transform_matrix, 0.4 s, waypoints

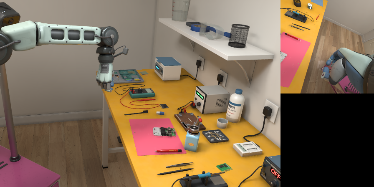R 537 413 228, -4 40 -92, 34 -86 -38, 1, tips 15 29 89, 15 49 90, 5 37 62, -8 34 55, -18 33 49. Camera 1145 -480 702, -42 81 -41, 87 49 6
matrix: 0.940 0.340 -0.036 0.537 0.326 -0.859 0.396 0.413 0.104 -0.384 -0.917 0.228; gripper: 0.001; thumb: 0.015 0.029 0.089; index: 0.015 0.049 0.090; middle: 0.005 0.037 0.062; ring: -0.008 0.034 0.055; little: -0.018 0.033 0.049

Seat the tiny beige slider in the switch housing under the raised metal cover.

matrix: 0.993 -0.070 0.093 0.556 -0.094 -0.952 0.292 0.441 0.068 -0.299 -0.952 0.176; gripper: 0.006; thumb: 0.014 0.025 0.090; index: 0.014 0.053 0.091; ring: -0.008 0.034 0.056; little: -0.017 0.033 0.050
